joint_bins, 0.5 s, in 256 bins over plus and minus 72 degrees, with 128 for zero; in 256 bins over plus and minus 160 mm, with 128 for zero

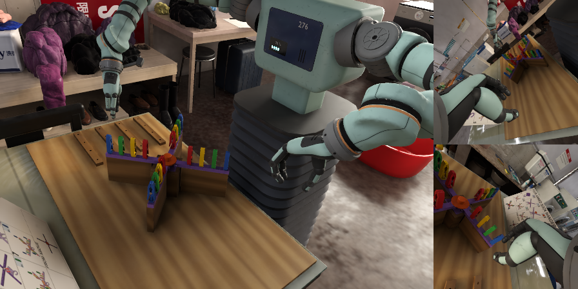R joints 81 71 -101 95 127 -29 -28, 503 -250 221, 1 0 -100, 59 81 1, 15, tips 13 20 104, 13 58 106, 5 37 62. L joints 38 88 -33 103 142 -78 -29, 417 337 340, 0 -1 -100, -34 94 -1, 31, tips 12 -18 104, 18 -61 105, 4 -62 105. Torso joints 358. Base. Camera 831 577 703, -56 -62 -55, -78 62 9

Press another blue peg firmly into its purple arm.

109 154 146 138 157 102 84 48 128 128 128 128 128 128 128 128 128 128 127 128 128 128 128 128 98 128 128 128 128 128 128 128 128 128 129 128 128 128
